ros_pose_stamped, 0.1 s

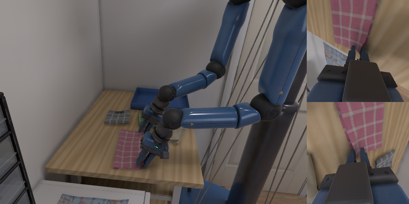R 491 10 23, 44 3 -90, 90 0 44, 18. L 486 226 25, 44 1 -90, -90 -1 -44, 18. Base. Camera 480 828 583, -3 -90 -44, -100 0 6
right_pose: {position: {x: 0.4909, y: 0.0098, z: 0.0230}, orientation: {x: 0.687, y: 0.691, z: 0.171, w: 0.147}}
right_gripper: {position: 0.0179}
left_pose: {position: {x: 0.4861, y: 0.2263, z: 0.0246}, orientation: {x: -0.693, y: 0.684, z: -0.158, w: 0.165}}
left_gripper: {position: 0.0179}
base: {forward: 0.0000, left: 0.0000, turn_left: 0.000}

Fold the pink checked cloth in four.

right_pose: {position: {x: 0.4901, y: 0.0101, z: 0.0250}, orientation: {x: 0.686, y: 0.692, z: 0.171, w: 0.146}}
right_gripper: {position: 0.0239}
left_pose: {position: {x: 0.4862, y: 0.2253, z: 0.0262}, orientation: {x: -0.693, y: 0.684, z: -0.158, w: 0.165}}
left_gripper: {position: 0.0239}
base: {forward: -0.0001, left: 0.0000, turn_left: 0.000}
